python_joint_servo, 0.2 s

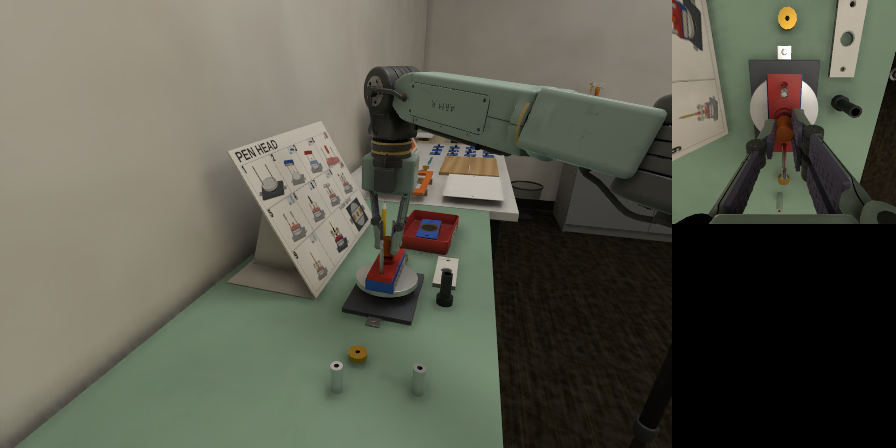R joints -45 106 82 97 73 96 50, 730 -54 913, 0 0 -100, -97 25 0, 18. Torso joints 590. Camera 761 541 1186, 9 -92 -38, -100 -9 -2
arm.servo_j([-0.779, 1.847, 1.428, 1.699, 1.280, 1.673, 0.874])
arm.gripper.move(0.018)
torso.move(0.590)

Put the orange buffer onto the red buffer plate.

arm.servo_j([-0.781, 1.839, 1.437, 1.709, 1.288, 1.663, 0.868])
arm.gripper.move(0.000)
